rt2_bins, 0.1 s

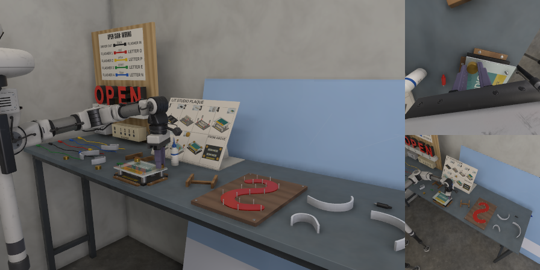R 526 -442 55, 1 0 -100, -99 -13 -1, 24. Base. Camera -463 -1050 406, 90 39 -21, 40 -92 -2

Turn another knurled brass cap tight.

0 128 128 128 128 128 159 166 128 128 128
